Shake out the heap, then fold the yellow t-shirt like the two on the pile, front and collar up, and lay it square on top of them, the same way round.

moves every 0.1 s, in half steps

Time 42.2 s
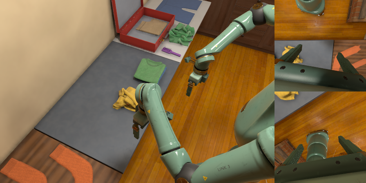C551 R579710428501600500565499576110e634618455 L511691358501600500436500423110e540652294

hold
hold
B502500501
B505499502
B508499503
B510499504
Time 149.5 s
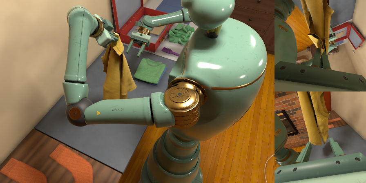C551 R497690471458536417411500545056e590655518 L480631427543573553456465583003e457637342

R500518494 L502500499504528518500
R500516494500502500500 L502500499504528518500
R500518494 L500502500507528519500
R502518493 L499502498507526519500
R502516493502500499500 L499500498504526518500
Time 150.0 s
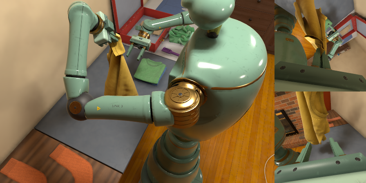C551 R497695469457535417411500546056e590658517 L480631427543577546484456588003e457636346

R500516494 L502500499504528518500
R500516494 L502500499504528518500
R500518494 L500502500505526519500e502498518
R500518494502502499500 L500500500505526519500
R502518493 L500502500504528518500
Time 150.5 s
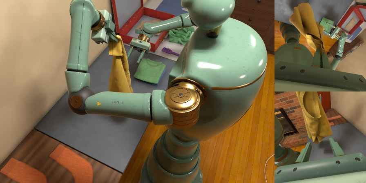C551 R496700468457537417411500546056e589660516 L480632427541583539514452586003e458634351

R501516491 L499500498504528518500
R499516492 L499502498506526517500
R500516494 L498500501507526519500
R500518494 L500500500505528519500e500484504
R500516494502502499500 L500500500504526518500
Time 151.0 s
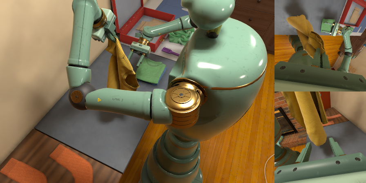C551 R496705466457537418411500546056e589663514 L479632427536587534544453577003e458631354

R500508496 L499500498503516509500
R501502497
hold
hold
hold
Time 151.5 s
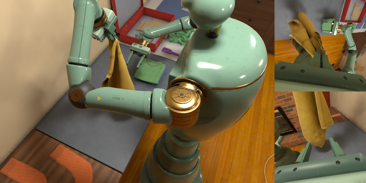C551 R496706465456538418412500547056e589663514 L479632427534588533551453572003e458631354

hold
hold
hold
hold
hold
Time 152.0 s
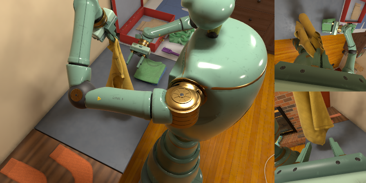C551 R496706465456538418412500547056e589663514 L479632427534588533551453573003e458631354

hold
hold
hold
hold
hold
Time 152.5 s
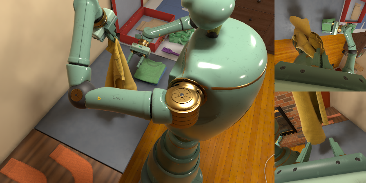C551 R496706465456538418412500547056e589663514 L479632427534588533551453573003e458631354

hold
hold
hold
hold
hold
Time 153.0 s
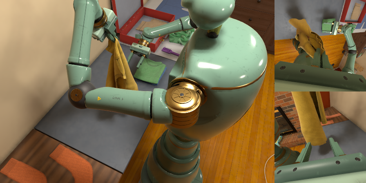C551 R496706465456538418412500547056e589663514 L479632427534588533551453573003e458631354

hold
hold
hold
hold
hold
